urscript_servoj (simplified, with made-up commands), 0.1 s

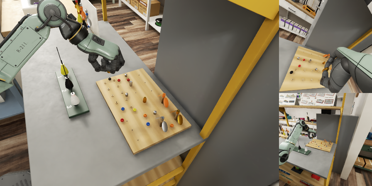R joints 4 19 106 -22 -90 28, 669 -100 148, 5 -4 -100, 78 -62 7, 1, tips 23 41 128, 24 68 131, 8 53 77, -13 51 68. Torso joints 720. Base. Camera 408 -553 570, 48 51 -72, 77 -64 6
servoj([0.0625, 0.3346, 1.8522, -0.3846, -1.5703, 0.4870])
rq_move(253)
set_thumb([0.023, 0.041, 0.128])
set_index([0.024, 0.068, 0.131])
set_middle([0.008, 0.053, 0.077])
set_ring([-0.013, 0.051, 0.068])
set_torso([0.720])
set_base([0.000, 0.000, 0.0000])

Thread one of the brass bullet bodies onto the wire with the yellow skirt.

servoj([0.0028, 0.3113, 1.9672, -0.3418, -1.6467, 0.4063])
rq_move(255)
set_thumb([0.024, 0.049, 0.125])
set_index([0.027, 0.061, 0.127])
set_middle([0.008, 0.053, 0.076])
set_base([0.000, 0.000, -0.0006])
